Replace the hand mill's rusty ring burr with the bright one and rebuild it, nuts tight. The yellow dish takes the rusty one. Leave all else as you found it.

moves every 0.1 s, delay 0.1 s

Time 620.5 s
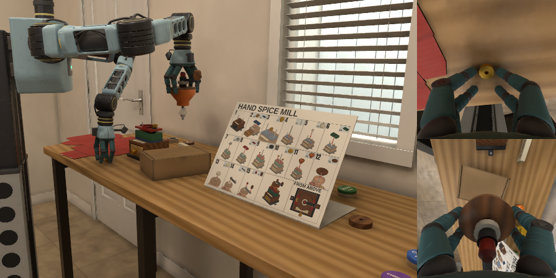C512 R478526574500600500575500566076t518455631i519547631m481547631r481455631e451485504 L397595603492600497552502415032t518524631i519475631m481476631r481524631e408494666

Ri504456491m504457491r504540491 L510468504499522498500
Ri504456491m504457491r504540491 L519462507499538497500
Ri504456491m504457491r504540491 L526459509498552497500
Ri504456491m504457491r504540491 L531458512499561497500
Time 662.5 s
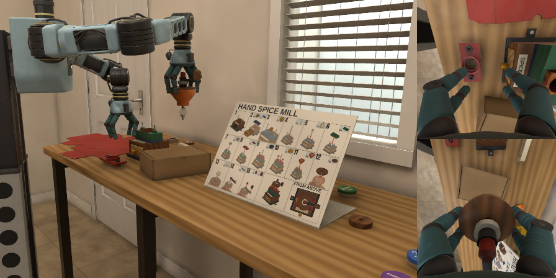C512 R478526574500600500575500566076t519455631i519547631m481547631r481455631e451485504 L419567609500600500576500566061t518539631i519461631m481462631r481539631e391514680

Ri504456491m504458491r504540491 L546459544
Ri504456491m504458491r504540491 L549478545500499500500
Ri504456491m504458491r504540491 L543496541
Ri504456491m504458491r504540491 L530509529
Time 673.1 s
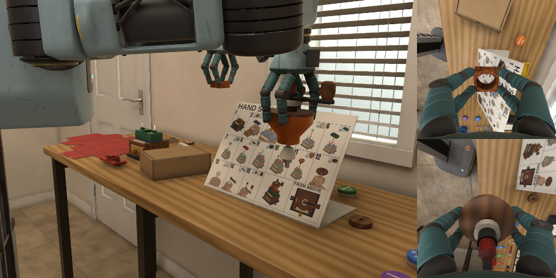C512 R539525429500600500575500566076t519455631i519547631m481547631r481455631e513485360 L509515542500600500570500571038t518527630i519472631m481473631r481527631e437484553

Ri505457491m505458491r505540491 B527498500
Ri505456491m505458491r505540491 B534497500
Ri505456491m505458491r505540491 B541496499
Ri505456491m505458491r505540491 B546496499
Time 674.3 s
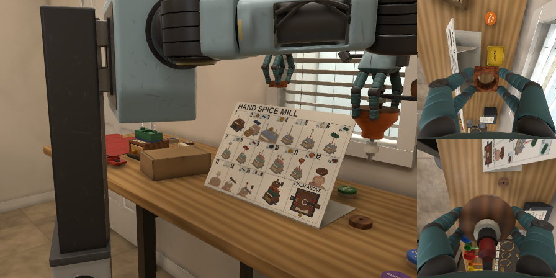C512 R591526443500600500575500566076t519455631i519547631m481547631r481455631e565486373 L561516556500600500570500571038t518527630i519472631m481473631r481527631e490484566

Ri505457491m505458491r505540491 B530498499
Ri505456491m505458491r505540491 B522498500
Ri505456491m505458491r505540491 B514499500
Ri505456491m505458491r505540491
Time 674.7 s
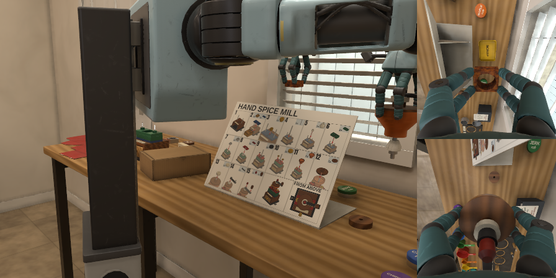C512 R602526446500600500575500566076t519455631i519547631m481547631r481455631e575485375 L573516559500600500570500571038t518527630i519472631m481473631r481527631e499484568

Ri505457491m505458491r505540491
Ri505457491m505458491r505540491
Ri505457491m505458491r505540491
Ri505456491m505458491r505540491
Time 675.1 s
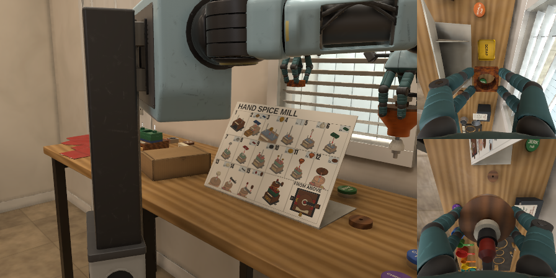C512 R602525445500600500575500566076t519455631i519547631m481547631r481455631e575485375 L572515558500600500570500571038t518527630i519472631m481473631r481527631e500484568

Ri505456491m505458491r505540491
Ri505457491m505458491r505540491
Ri505457491m505458491r505540491
Ri505457491m505458491r505540491
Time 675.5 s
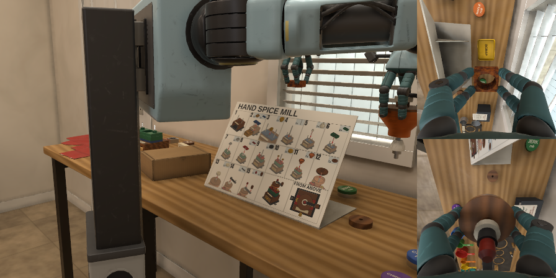C512 R603526446500600500575500566076t519455631i519547631m481547631r481455631e575486375 L573516559500600500570500571038t518527630i519472631m481473631r481527631e500484568

Ri505456491m505458491r505540491
Ri505456491m505458491r505540491
Ri505457491m505458491r505540491
Ri505457491m505458491r505540491
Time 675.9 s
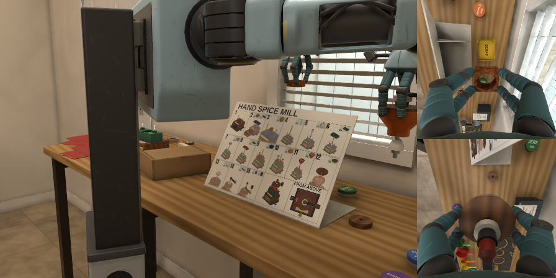C512 R602526446500600500575500566076t519455631i519547631m481547631r481455631e575486375 L573516558500600500570500571038t518527630i519472631m481473631r481527631e500484568

Ri505457491m505458491r505540491
Ri505456491m505458491r505540491
Ri505456491m505458491r505540491
Ri505457491m505458491r505540491
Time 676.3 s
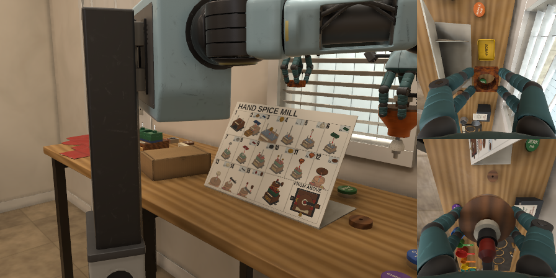C512 R603526446500600500575500566076t519455631i519547631m481547631r481455631e575486375 L573516559500600500570500571038t518527630i519472631m481473631r481527631e500484568

Ri505457491m505458491r505540491
Ri505457491m505458491r505540491
Ri505456491m505458491r505540491
Ri505456491m505458491r505540491
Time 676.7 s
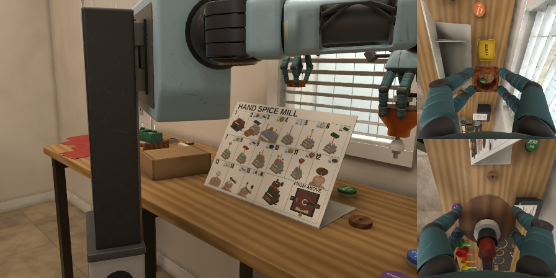C512 R603526446500600500575500566076t519455631i519547631m481547631r481455631e575486375 L573516559500600500570500571038t518527630i519472631m481473631r481527631e500484568

Ri505457491m505458491r505540491
Ri505457491m505458491r505540491 Le500488499
Ri505457491m505458491r505540491 Le496479499
Ri505456491m505458491r505540491 Le495471498
Ri505456491m505458491r505540491 Le494470497
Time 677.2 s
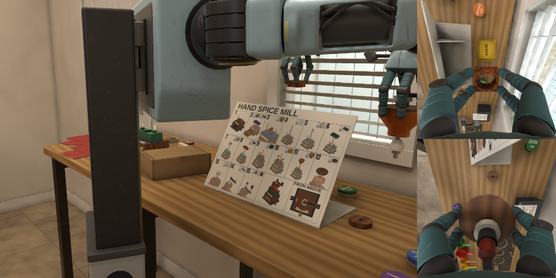C512 R603526446500600500575500566076t519455631i519547631m481547631r481455631e575486375 L573516558500600500570500571038t518527630i519472631m481473631r481527631e499479568

Ri505457491m505458491r505540491 L498498499e495469495
Ri505457491m505458491r505540491 Le496468493
Ri505457491m505458491r505540491 Le497467491
Ri505456491m505458491r505540491 Le498467489
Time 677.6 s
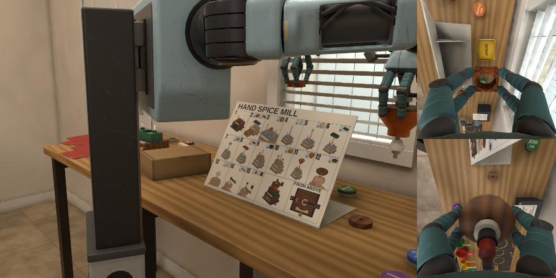C512 R603526446500600500575500566076t519455631i519547631m481547631r481455631e575486375 L573516558500600500571500571038t518527630i519472631m481473631r481527631e497469567

Ri505456491m505458491r505540491 Le498468488
Ri505457491m505458491r505540491
Ri505457491m505458491r505540491 Le502485493
Ri505457491m505458491r505540491
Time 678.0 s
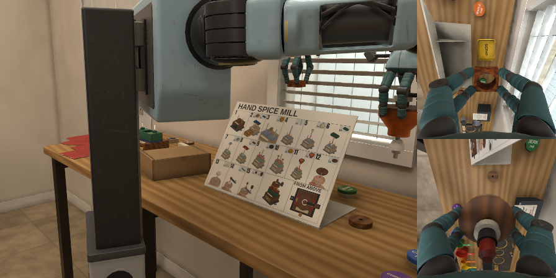C512 R603526446500600500575500566076t519455631i519547631m481547631r481455631e575485375 L573516558500600500570500571038t518527630i519472631m481473631r481527631e496461564

Ri505456491m505458491r505540491
Ri505456491m505458491r505540491
Ri505457491m505458491r505540491
Ri505457491m505458491r505540491
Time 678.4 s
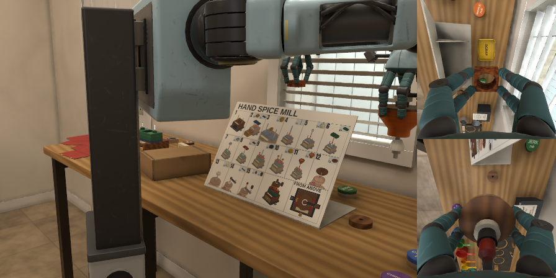C512 R603526446500600500575500566076t519455631i519547631m481547631r481455631e575485375 L573516558500600500570500571038t518527630i519472631m481473631r481527631e496460564

Ri505457491m505458491r505540491
Ri505456491m505458491r505540491 L498503499
Ri505456491m505458491r505540491 L498510499e504510503
Ri505457491m505458491r505540491 L498524500e503516506
Ri505457491m505458491r505540491 L498539500t500486496m500526490r500474489
Ri505457491m505458491r505540491 L497552501e503526509
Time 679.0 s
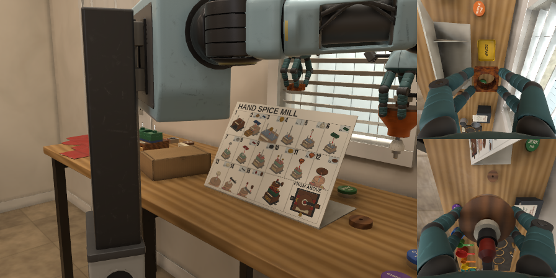C512 R603526446500600500575500566076t519455631i519547631m481547631r481455631e575485375 L573522559500600500570500571038t518527630i519472631m481473631r481527631e496464565

Ri505456491m505458491r505540491 L497559501e504528508
Ri505456491m505458491r505540491 L496561501
Ri505457491m505458491r505540491 L497562500
Ri505457491m505458491r505540491 L497562500
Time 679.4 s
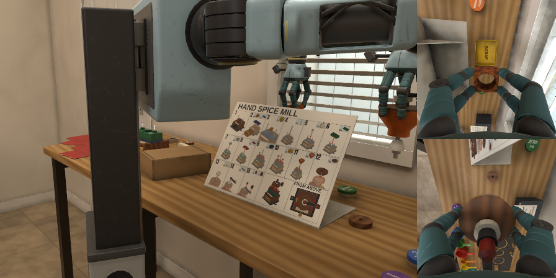C512 R603526446500600500575500566076t519455631i519547631m481547631r481455631e575486375 L572541559500600500570500571038t518527630i519473631m481473631r481527630e497472568

Ri505457491m505458491r505540491 L497562500
Ri505456491m505458491r505540491 L497562500e510529501
Ri505456491m505458491r505540491 L497562500e513529499
Ri505457491m505458491r505540491 L497562500
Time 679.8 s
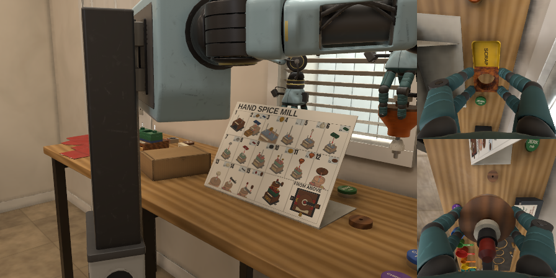C512 R603526446500600500575500566076t519455631i519547631m481547631r481455631e575486375 L572562559499600500570500571038t518527630i519473631m481473631r481527630e500481568

Ri505457491m505458491r505540491 L497560500500499499500
Ri505457491m505458491r505540491 L497551500
Ri505456491m505458491r505540491 L497538500
Ri505456491m505458491r505540491 L498522500
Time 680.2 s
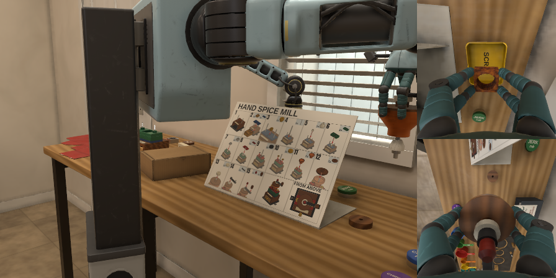C512 R603526446500600500575500566076t519455631i519547631m481547631r481455631e575485375 L572579560500600500570500572038t518527630i519473631m481473631r481527630e504488567

Ri505457491m505458491r505540491 L498511499
Ri505457491m505458491r505540491 L499503499
Ri505457491m505458491r505540491
Ri505456491m505458491r505540491
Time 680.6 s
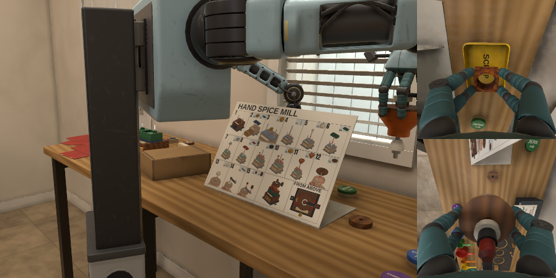C512 R603526446500600500575500566076t519455631i519547631m481547631r481455631e575485375 L571582560500600500570500572038t518527630i519473631m481473631r481527630e504490566

Ri505456491m505458491r505540491
Ri505457491m505458491r505540491 L498500499
Ri505457491m505458491r505540491 L497506500500500501500
Ri505457491m505458491r505540491 L497514501500500502500
Ri505456491m505458491r505540491 L497522501
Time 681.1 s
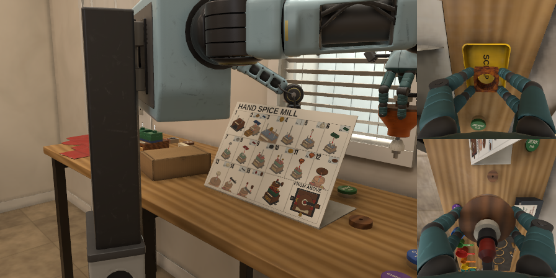C512 R602526446500600500575500566076t519455631i519547631m481547631r481455631e575486375 L571584560499600500570501572038t518527630i519473631m481473631r481527630e505491566

Ri505456491m505458491r505540491 L498526501
Ri505457491m505458491r505540491 L498524500r500475491
Ri505457491m505458491r505540491 L498518499
Ri505457491m505458491r505540491
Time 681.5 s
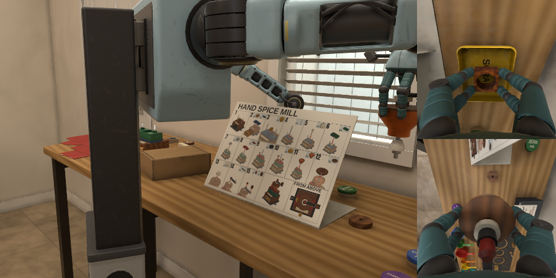C512 R603526446500600500575500566076t519455631i519547631m481547631r481455631e575485375 L571592560498600500570502572038t518527630i519473631m481473631r481527630e507495564

Ri505456491m505458491r505540491
Ri505456491m505458491r505540491
Ri505457491m505458491r505540491
Ri505457491m505458491r505540491 L499499499
Ri505457491m505458491r505540491 L499500499t500487497i500523492m500524492r500477492
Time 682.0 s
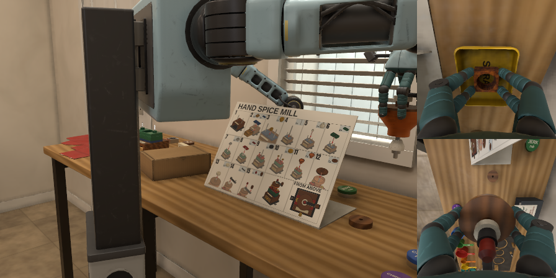C512 R603526446500600500575500566076t519455631i519547631m481547631r481455631e575485375 L571594560498600500570501572038t518527630i519473631m481473631r481527630e507495564

Ri505456491m505458491r505540491 Lt500494499i500511498m500511498r500489498
Ri505456491m505458491r505540491 Lt500501500i500499500m500499500r500501500
Ri505457491m505458491r505540491 Lt500503500i500497500m500497500r500503500
Ri505457491m505458491r505540491 Lt500504500i500496500m500496500r500504500
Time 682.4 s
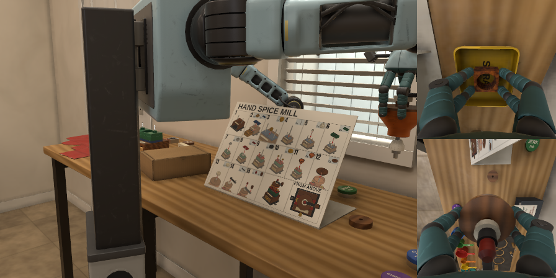C512 R602526446500600500575500566076t519455631i519547631m481547631r481455631e575485375 L571594560498600500570501572042t518528631i519471631m481471631r481529631e508495564

Ri505457491m505458491r505540491 Lt500504500i500496500m500497500
Ri505456491m505458491r505540491 Lr500503500
Ri505456491m505458491r505540491 Lm500498500
Ri505457491m505458491r505540491 Lt500501500r500502500
Ri505457491m505458491r505540491 L499498500
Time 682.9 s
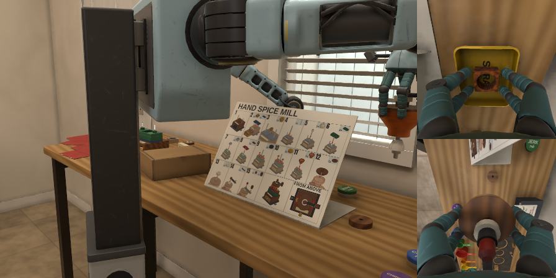C512 R603526446500600500575500566076t519455631i519547631m481547631r481455631e575486375 L571594560498600500570501572049t518532631i519467631m481468631r481532631e508496564

Ri505457491m505458491r505540491 Lt500501500m500499500
Ri505456491m505458491r505540491 L499493500r500501500
Ri505456491m505458491r505540491 L498487499
Ri505457491m505458491r505540491 L498478499
Ri505457491m505458491r505540491 L499469499
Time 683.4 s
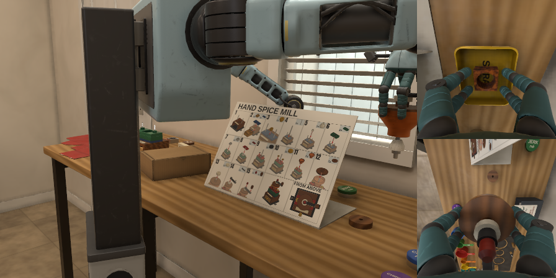C512 R603526446500600500575500566076t519455631i519547631m481547631r481455631e575486375 L571592560498600500570501572050t518533630i519467631m481467631r481533631e507494565

Ri505457491m505458491r505540491 L499456499
Ri505456491m505458491r505540491 L499442499e489473506
Ri505456491m505458491r505540491 L499431499500500501500
Ri505457491m505458491r505540491 L498424499
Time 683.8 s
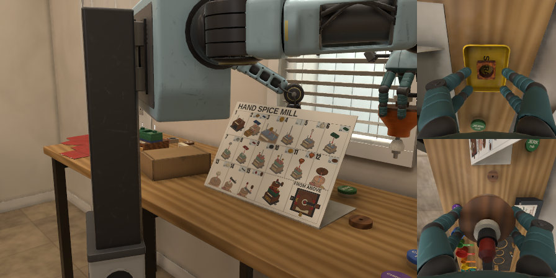C512 R603526446500600500575500566076t519455631i519547631m481547631r481455631e575485375 L571577560499600500570501572050t518533630i519467631m481467631r481533631e502486567

Ri505457491m505458491r505540491 L498420499
Ri505457491m505458491r505540491 L498418499
Ri505456491m505458491r505540491 L499417499
Ri505456491m505458491r505540491 L499418499e493472496
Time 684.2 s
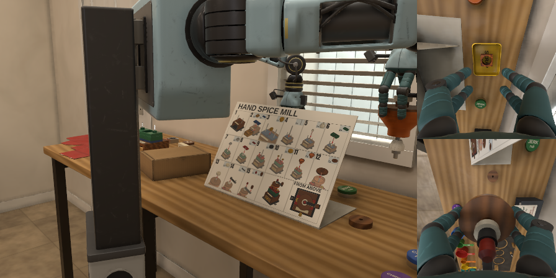C512 R602526446500600500575500566076t519455631i519547631m481547631r481455631e575485375 L571553560499600500570501572050t518533630i519467631m481467631r481533631e497477569

Ri505457491m505458491r505540491 L499421499
Ri505457491m505458491r505540491 L498426499
Ri505457491m505458491r505540491 L498440499
Ri505456491m505458491r505540491 L498456499
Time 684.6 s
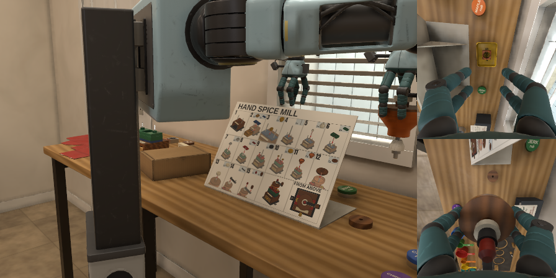C512 R603526446500600500575500566076t519455631i519547631m481547631r481455631e575486375 L571528560498600500570501572050t518533630i519467631m481467631r481533631e495470568

Ri505456491m505458491r505540491 L499473499
Ri505457491m505458491r505540491
Ri505457491m505458491r505540491
Ri505457491m505458491r505540491
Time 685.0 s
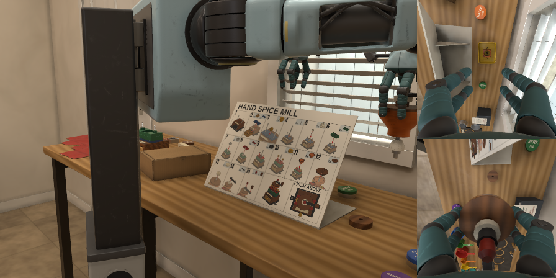C512 R603526446500600500575500566076t519455631i519547631m481547631r481455631e575486375 L571519560498600500570502572050t518533630i519467631m481467631r481533631e495468567

Ri505456491m505458491r505540491
Ri505456491m505458491r505540491 L498499499
Ri505457491m505458491r505540491
Ri505457491m505458491r505540491
Ri505457491m505458491r505540491 B498500500
Ri505456491m505458491r505540491 B497500500
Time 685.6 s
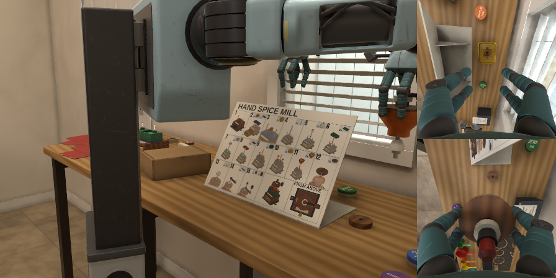C512 R602526446500600500575500566076t519455631i519547631m481547631r481455631e575486375 L571519560498600500570502572050t518533630i519467631m481467631r481533631e495468567

Ri505456491m505458491r505540491 B495500500
Ri505457491m505458491r505540491 B495501500
Ri505457491m505458491r505540491 B494501500
Ri505457491m505458491r505540491 B493500500
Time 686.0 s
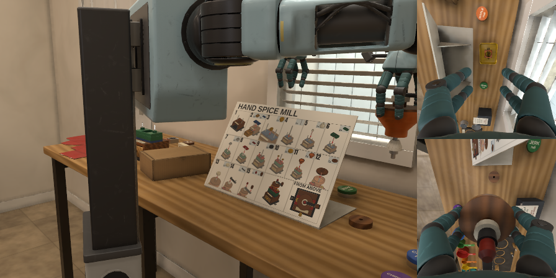C512 R600526445500600500575500566076t519455631i519547631m481547631r481455631e573486375 L568519560498600500570502572050t518533630i519467631m481467631r481533631e493468566

Ri505456491m505458491r505540491 B492500500
Ri505456491m505458491r505540491 B491501500
Ri505457491m505458491r505540491 B490501500
Ri505457491m505458491r505540491 B490501500
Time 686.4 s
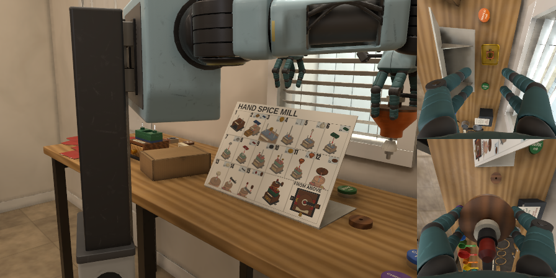C512 R597526444500600500575500566076t519455631i519547631m481547631r481455631e569486374 L565519559498600500570502572050t518533630i519467631m481467631r481533631e489468565

Ri505457491m505458491r505540491 B490500500
Ri505456491m505458491r505540491 B489501500
Ri505456491m505458491r505540491 B489501501
Ri505457491m505458491r505540491 B489501500
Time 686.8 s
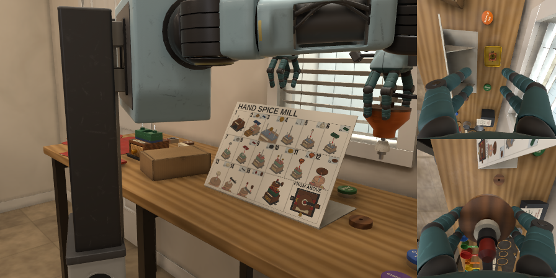C512 R592526443500600500575500566076t519455631i519547631m481547631r481455631e565486373 L561519558498600500570502572050t518533630i519467631m481467631r481533631e485468564

Ri505457491m505458491r505540491 B489500500
Ri505457491m505458491r505540491 B489500500
Ri505456491m505458491r505540491 B490501500
Ri505456491m505458491r505540491 B490501500
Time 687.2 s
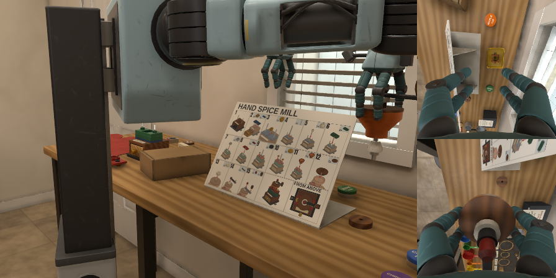C512 R588526442500600500575500566076t519455631i519547631m481547631r481455631e561486372 L556519556498600500570502572050t518533630i519467631m481467631r481533631e480468563

Ri505457491m505458491r505540491 B490501500
Ri505457491m505458491r505540491 B491500501
Ri505457491m505458491r505540491 B492500500
Ri505456491m505458491r505540491 B492501500
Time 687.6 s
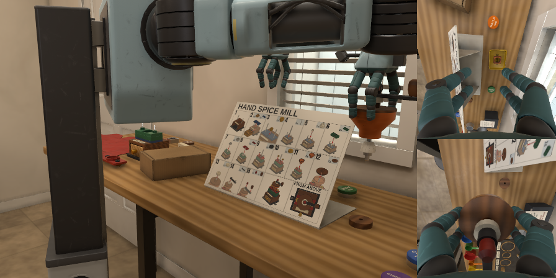C512 R584526441500600500575500566076t519455631i519547631m481547631r481455631e557486371 L552519556498600500570502572050t518533630i519467631m481467631r481533631e477468562

Ri505456491m505458491r505540491 B493501500
Ri505457491m505458491r505540491 B494500500
Ri505457491m505458491r505540491 B496500500
Ri505457491m505458491r505540491 B497500500
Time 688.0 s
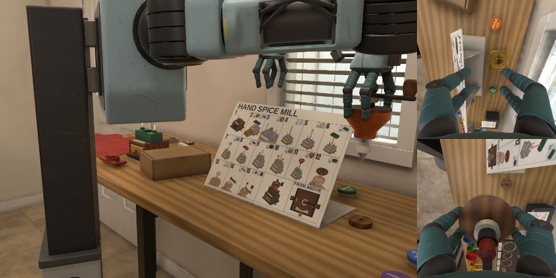C512 R582526440500600500575500566076t519455631i519547631m481547631r481455631e555486370 L550519555498600500570502572050t518533630i519467631m481467631r481533631e474468561

Ri505456491m505458491r505540491 B498500500
Ri505456491m505458491r505540491
Ri505457491m505458491r505540491
Ri505457491m505458491r505540491 B499501500
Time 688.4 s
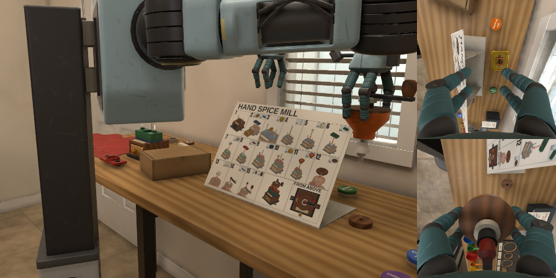C512 R581526440500600500575500566076t519455631i519547631m481547631r481455631e554486370 L549519555498600500570502572050t518533630i519467631m481467631r481533631e474468561

Ri505457491m505458491r505540491 B497501500
Ri505456491m505458491r505540491 B496500500
Ri505456491m505458491r505540491 B495500500
Ri505457491m505458491r505540491 B495500500
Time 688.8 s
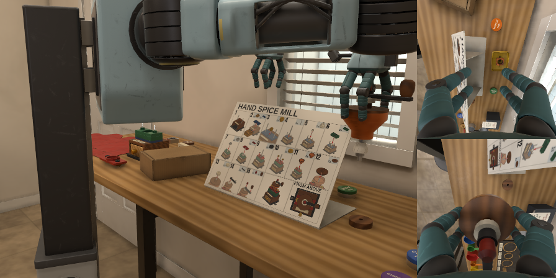C512 R580526440500600500575500566076t519455631i519547631m481547631r481455631e553486370 L548519555498600500570502572050t518533630i519467631m481467631r481533631e472468561

Ri505457491m505458491r505540491 B493501500
Ri505457491m505458491r505540491 B493500500
Ri505456491m505458491r505540491 B492500500
Ri505456491m505458491r505540491 B491500500
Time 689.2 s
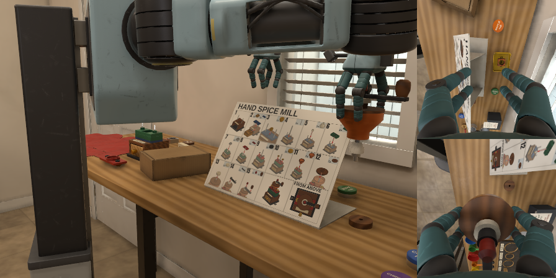C512 R577526439500600500575500566076t519455631i519547631m481547631r481455631e550486369 L545519554498600500570502572050t518533630i519467631m481467631r481533631e470468560

Ri505457491m505458491r505540491 B490501500
Ri505457491m505458491r505540491 B490501500
Ri505457491m505458491r505540491 B489501501
Ri505456491m505458491r505540491 B489501501
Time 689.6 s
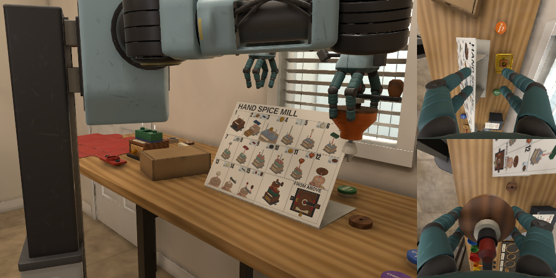C512 R573526438500600500575500566076t519455631i519547631m481547631r481455631e546486368 L541519553498600500570502572050t518533630i519467631m481467631r481533631e465468559

Ri505456491m505458491r505540491 B489501500
Ri505457491m505458491r505540491 B489501500
Ri505457491m505458491r505540491 B489501500
Ri505457491m505458491r505540491 B489500500
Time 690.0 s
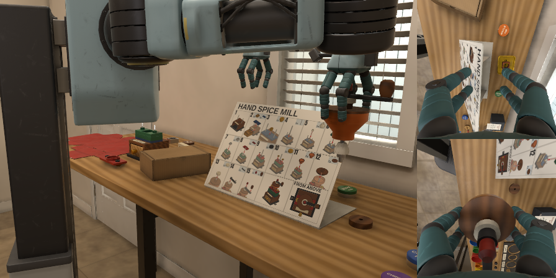C512 R568526437500600500575500566076t519455631i519547631m481547631r481455631e541486367 L536519552498600500569502572050t518533630i519467631m481467631r481533631e461468558

Ri505456491m505458491r505540491 B490500500
Ri505456491m505458491r505540491 B490501500
Ri505457491m505458491r505540491 B491501500
Ri505457491m505458491r505540491 B491501500
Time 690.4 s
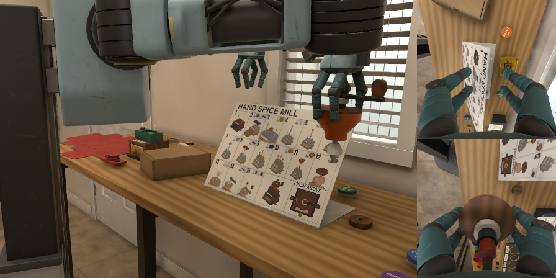C512 R564526436500600500575500566076t519455631i519547631m481547631r481455631e537486366 L532519550498600500570502572050t518533630i519467631m481467631r481533631e457468557

Ri505457491m505458491r505540491 B492500500
Ri505456491m505458491r505540491 B493500500
Ri505456491m505458491r505540491 B494500500
Ri505457491m505458491r505540491 B494501500
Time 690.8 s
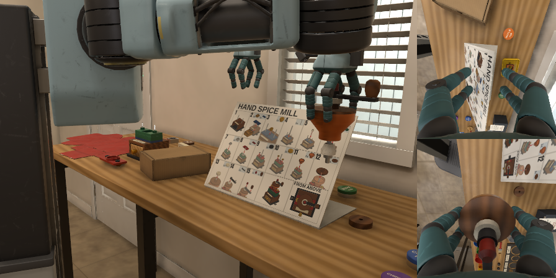C512 R561526435500600500575500566076t519455631i519547631m481547631r481455631e534486365 L529519550498600500570502572050t518533630i519467631m481467631r481533631e454468556

Ri505457491m505458491r505540491 B495501500
Ri505457491m505458491r505540491 B497500500
Ri505456491m505458491r505540491
Ri505456491m505458491r505540491
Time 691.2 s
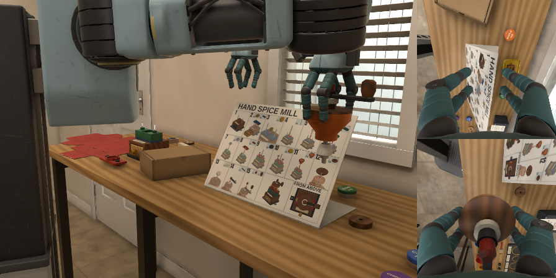C512 R560525435500600500575500566076t519455631i519547631m481547631r481455631e533486365 L528519550498600500570502572050t518533630i519467631m481467631r481533631e452468556

Ri505457491m505458491r505540491 B499500500
Ri505457491m505458491r505540491 B498500500
Ri505457491m505458491r505540491 B497500500
Ri505456491m505458491r505540491 B496501500
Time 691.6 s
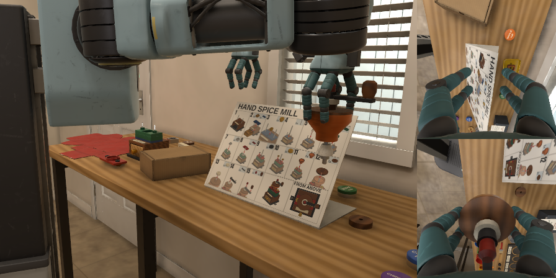C512 R560526435500600500575500566076t519455631i519547631m481547631r481455631e532486364 L528519549498600500570502572050t518533630i519467631m481467631r481533631e452468556

Ri505456491m505458491r505540491 B495501500
Ri505457491m505458491r505540491 B494501500
Ri505457491m505458491r505540491 B493500500
Ri505457491m505458491r505540491 B492500500
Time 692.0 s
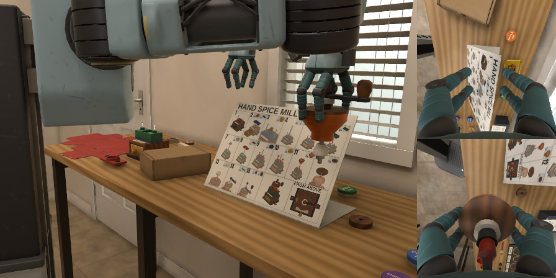C512 R557526434500600500575500566076t519455631i519547631m481547631r481455631e530486364 L525519549498600500570502572050t518533630i519467631m481467631r481533631e449468555

Ri505456491m505458491r505540491 B491500500
Ri505456491m505458491r505540491 B491501500
Ri505457491m505458491r505540491 B490501500
Ri505457491m505458491r505540491 B490501501
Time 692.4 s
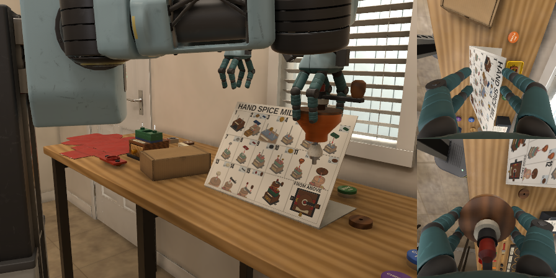C512 R553526433500600500575500566076t519455631i519547631m481547631r481455631e526486363 L521519548498600500570502572050t518533630i519467631m481467631r481533631e446468554

Ri505457491m505458491r505540491 B489501501
Ri505456491m505458491r505540491 B489501500
Ri505456491m505458491r505540491 B489500500
Ri505457491m505458491r505540491 B489500500
